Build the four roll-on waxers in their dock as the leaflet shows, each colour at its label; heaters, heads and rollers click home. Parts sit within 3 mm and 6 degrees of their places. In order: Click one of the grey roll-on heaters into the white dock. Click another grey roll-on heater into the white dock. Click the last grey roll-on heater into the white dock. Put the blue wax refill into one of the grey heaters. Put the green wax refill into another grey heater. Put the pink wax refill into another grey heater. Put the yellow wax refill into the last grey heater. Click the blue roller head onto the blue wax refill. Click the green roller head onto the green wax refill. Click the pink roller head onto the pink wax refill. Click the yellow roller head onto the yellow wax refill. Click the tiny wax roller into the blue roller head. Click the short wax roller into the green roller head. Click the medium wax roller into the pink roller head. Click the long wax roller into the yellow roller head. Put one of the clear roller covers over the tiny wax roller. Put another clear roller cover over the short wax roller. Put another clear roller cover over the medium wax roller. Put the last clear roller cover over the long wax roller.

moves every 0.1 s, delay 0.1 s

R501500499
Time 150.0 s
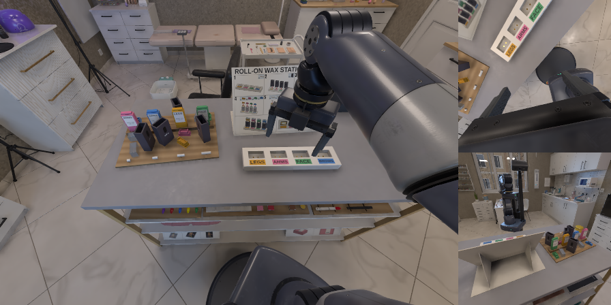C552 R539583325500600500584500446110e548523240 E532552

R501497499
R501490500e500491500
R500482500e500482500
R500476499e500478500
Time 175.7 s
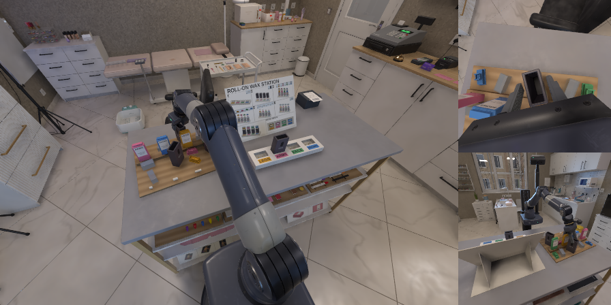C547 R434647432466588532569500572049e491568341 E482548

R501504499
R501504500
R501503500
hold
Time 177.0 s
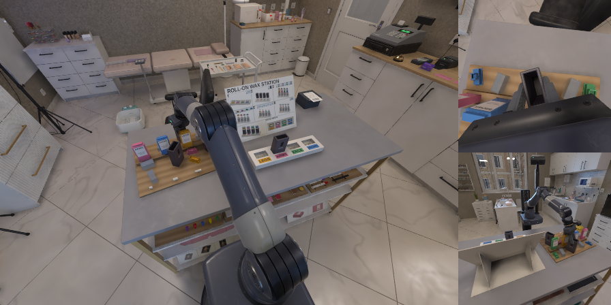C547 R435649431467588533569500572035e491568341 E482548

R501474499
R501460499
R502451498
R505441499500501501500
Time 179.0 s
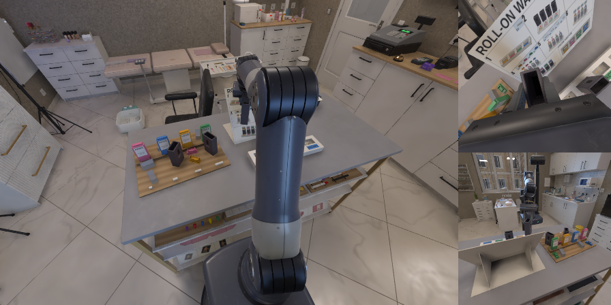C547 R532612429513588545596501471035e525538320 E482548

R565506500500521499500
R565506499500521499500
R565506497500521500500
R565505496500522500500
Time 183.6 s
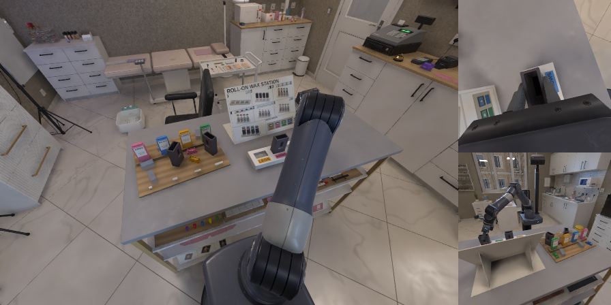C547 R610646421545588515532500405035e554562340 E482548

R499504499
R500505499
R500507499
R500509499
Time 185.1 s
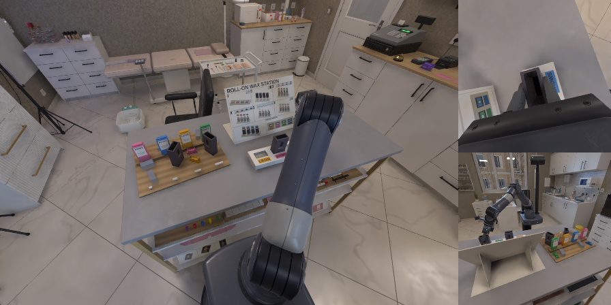C547 R610647421545588515532500405035e554562340 E482548

hold
R500499498500500500513
hold
hold
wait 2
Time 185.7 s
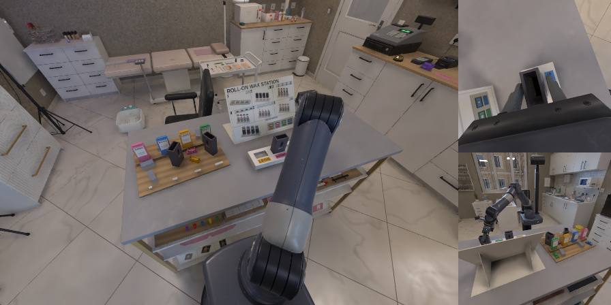C547 R610648421545588515532500405048e554562340 E482548

hold
R500488499500500500531
R498475499500499501500
R488465501500495501500
R475462503499491502500
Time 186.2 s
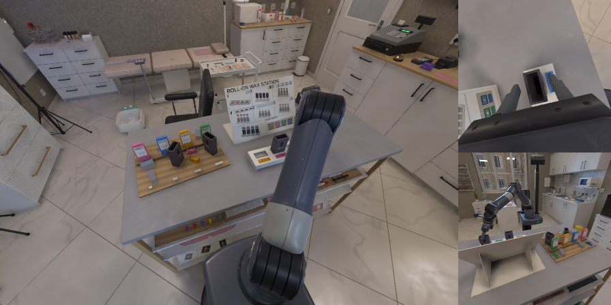C547 R609639421544588517535500406073e553558337 E482548

R456470505499484503500
R442482506498479503500
R434492505497477503500
R433497504497476504500
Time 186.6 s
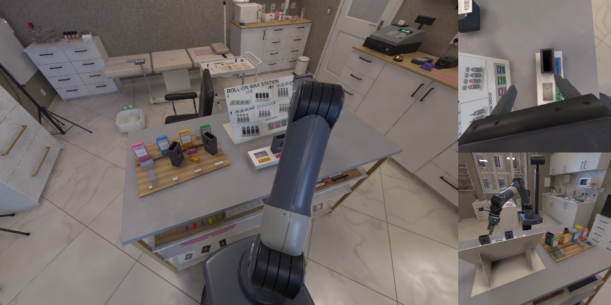C547 R586630424535590525560499420079e543549332 E482548

R433501501497476504500
R433503498497477504500
R433503496496477503500
R434503494496476503500
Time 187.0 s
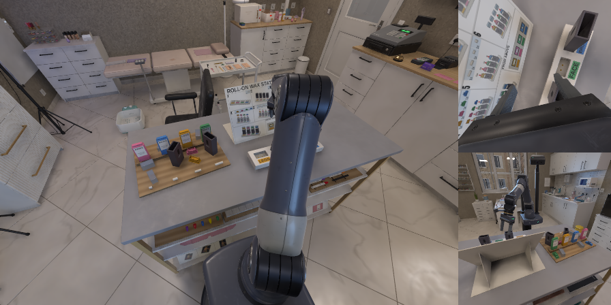C547 R557631424520593530584499446079e534545328 E482548

R434503492496476503500
R435503490496476502500
R434503488495475502500
R434502486495475502500
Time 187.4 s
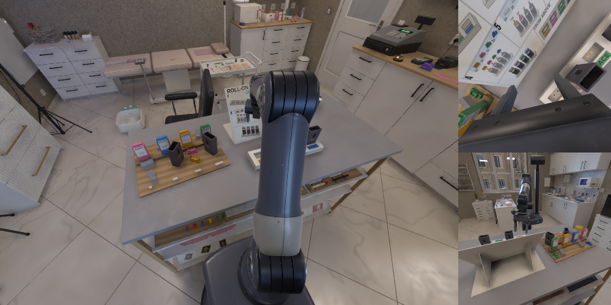C547 R524632420505596528599500484079e526542326 E482548

R436502484495476501500
R437503482495475500500
R438502481495474500500
R438502479495473500500
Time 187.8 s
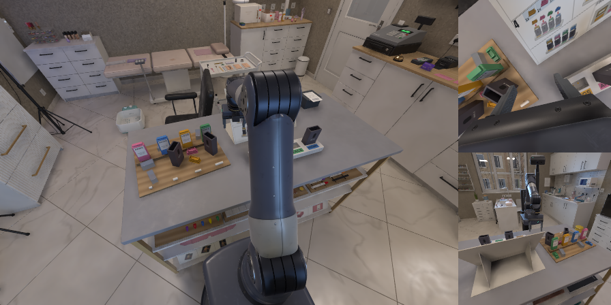C547 R500633414497597522598499517079e517542324 E482548

R438502478495472499500
R439502477494472498500
R440501477494471497500
R440501477495470497500
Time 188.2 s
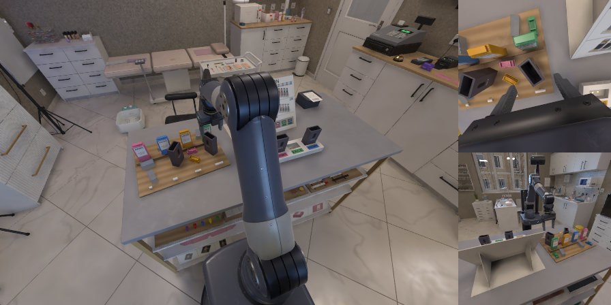C547 R470634403493599510579499562079e506544324 E482548

R442501477496470497500
R445501478496470496500
R450502481497471496500
R457503485498474496500
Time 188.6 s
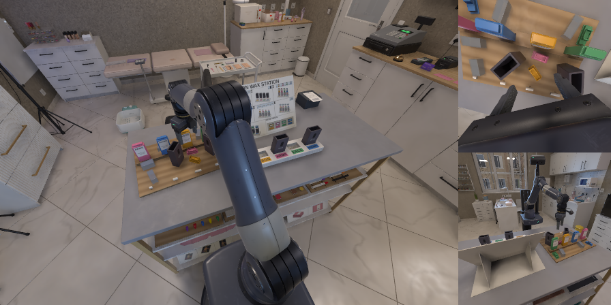C547 R449635396496600503549500587079e494549325 E482548

R465504488498479497500
R473506491499484497500
R485509495500490498500
R494511498
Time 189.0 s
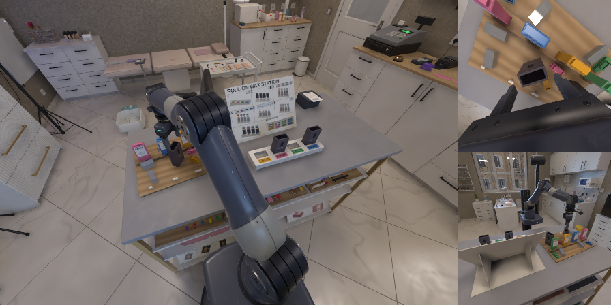C547 R437638392501600501525499597079e486555327 E482548

R500507500500499501500
hold
hold
hold
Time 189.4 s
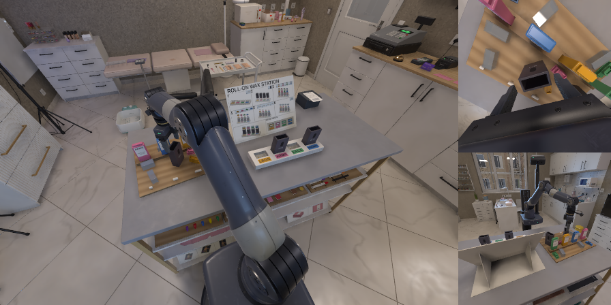C547 R436640392500600500525500597079e485556327 E482548

hold
hold
R502499499
R503499499
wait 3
R502500499
R502502500499500499500
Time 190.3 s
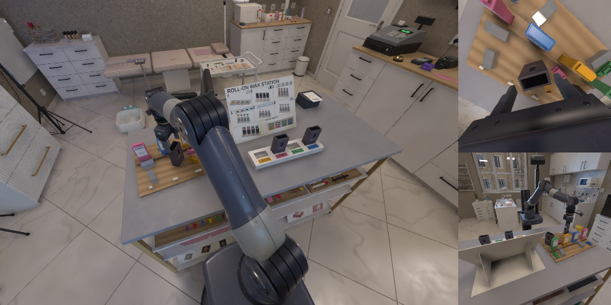C547 R437640392500600501525500597079e486556327 E482548

R502503500
R502504500
R502504499
R501505499
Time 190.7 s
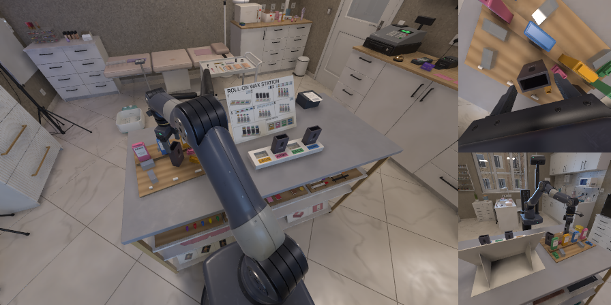C547 R437642392501600500525500597079e485557328 E482548

R501505499
R501505499
R501505499
R501505499
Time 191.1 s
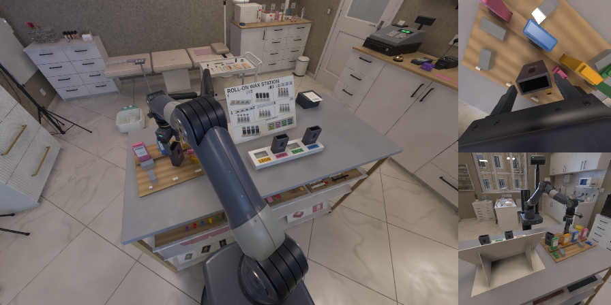C547 R437645392501600500525500597079e485558328 E482548

R501505499
R502505500
R502504500
R501504499
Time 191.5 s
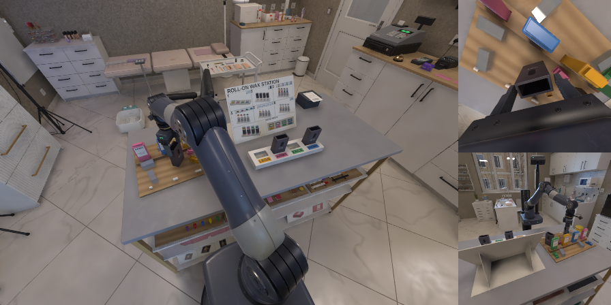C547 R437648392501600500525500597079e484559329 E482548

R501504499
R501504499
R501503499
hold
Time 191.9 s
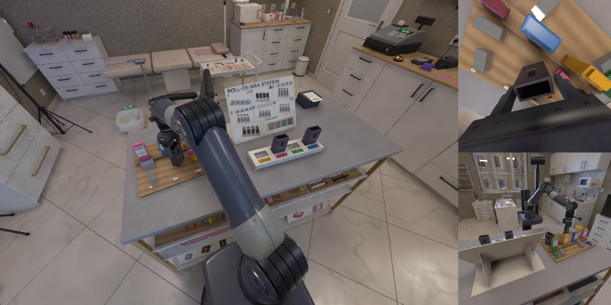C547 R437650392501600499525500597079e484559329 E482548

hold
hold
R502498500500500500460
R501498500500500500460
R501499499500500500460
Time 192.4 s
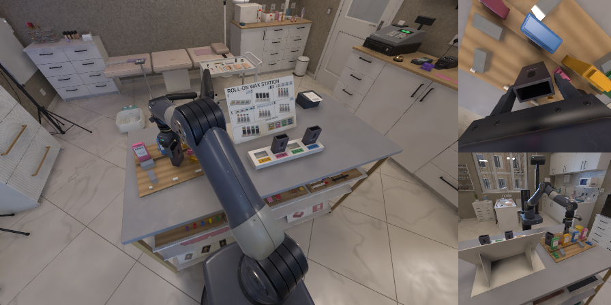C547 R437650392501600499525500597071e484559329 E482548

R501499499500500500460
R502499499500500500490
R502499499500500500490
R502499499500500500490
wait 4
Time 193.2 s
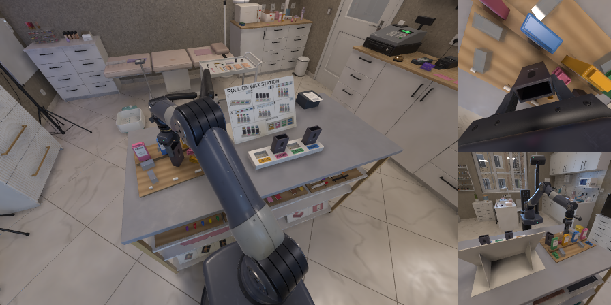C547 R437650392501600500524500597065e484559329 E482548

R501488499
R501475499
R502460500
R506451500500501501500
R517445502500503501500
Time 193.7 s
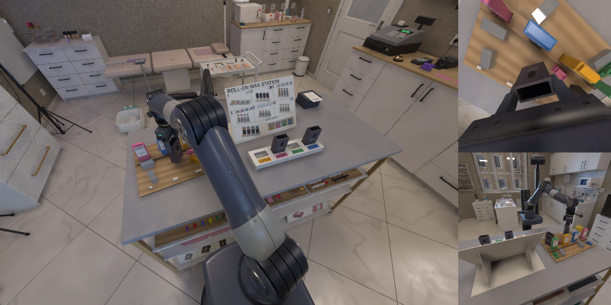C547 R438635392501600500525500597065e487555326 E482548

R530448503500505500500
R545462505500508500500
R556478507500511500500
R562487509500512500500
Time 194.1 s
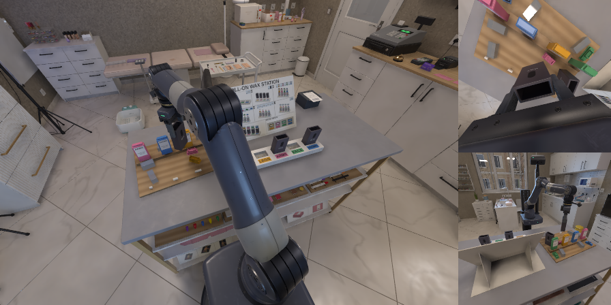C547 R452619394500600500534500594065e498546322 E482548

R564491508500512500500
R563492508500512499500
R563492508500512499500
R564492508500512500500
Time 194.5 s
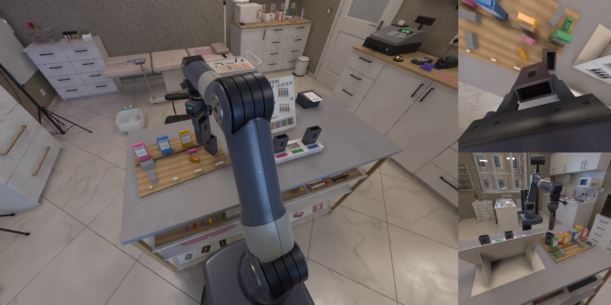C547 R479615398500600499550500586065e510540320 E482548

R563492508500511500500
R563491509501512500500
R562492508500512499500
R564492508500512499500
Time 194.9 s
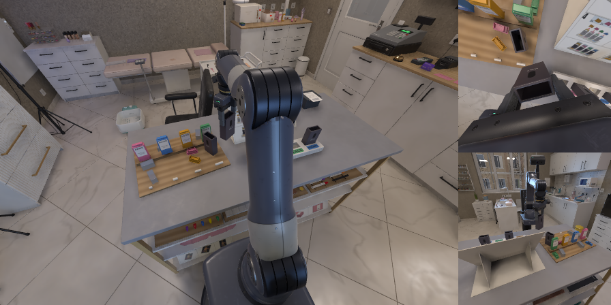C547 R506612402500600500565500576065e521538319 E482548

R563492509500512500500
R563492508500512500500
R563492508500512499500
R562492508501511499500
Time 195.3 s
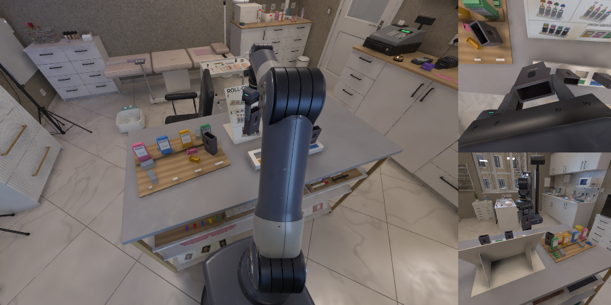C547 R537609406500600499579501561065e530540322 E482548

R562492509501511500500
R563492509500512500500
R562493508500512499500
R561498508500512499500
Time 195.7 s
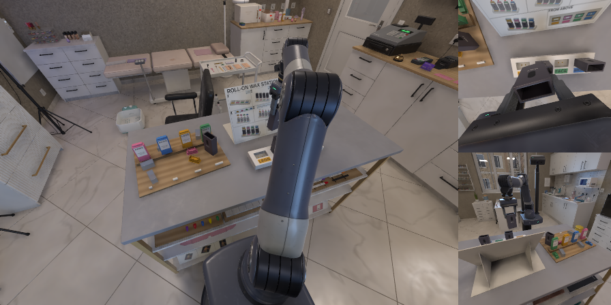C547 R561606410500600500588501548065e542546328 E482548

R557507507500511500500
R546527506500509500500
R531545504501506499500
R517551502501503499500
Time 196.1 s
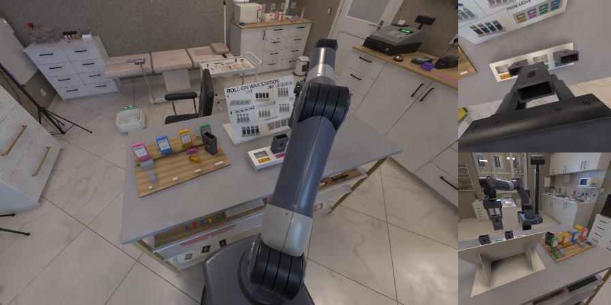C547 R583614412500600499594501535065e552555334 E482548

R508549501
R503541500500501500500
R501533499
R500524499
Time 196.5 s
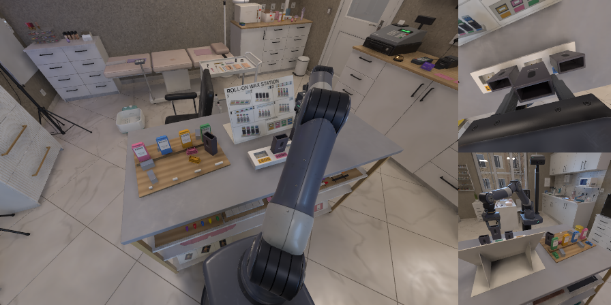C547 R587634413500600500595500532065e554558337 E482548

R499516499
R499507499
hold
hold
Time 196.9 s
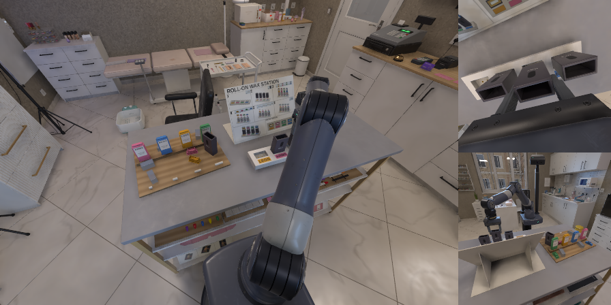C547 R587641413500600500595500532065e555559338 E482548

hold
hold
hold
R498499499
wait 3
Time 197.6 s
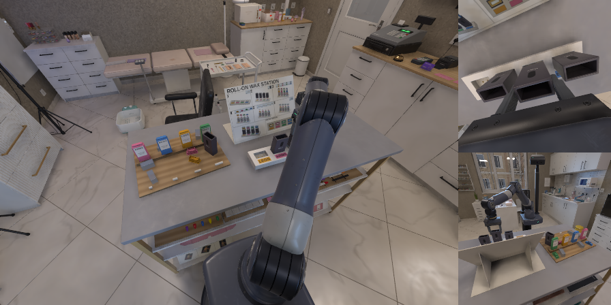C547 R586641413500600500595500532065e554559338 E482548

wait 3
R500500498
R499502498
R499504499499500500500
R499504499
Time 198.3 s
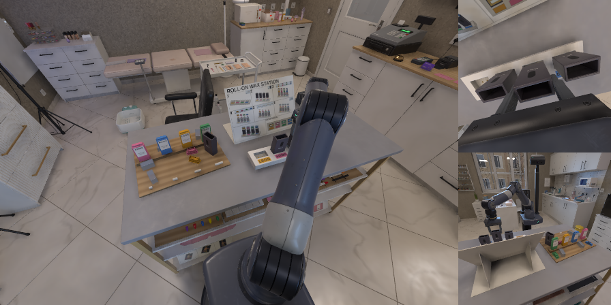C547 R586642413500600499595500532065e554560338 E482548

R500505499
R500504499
R500505499
R500504499
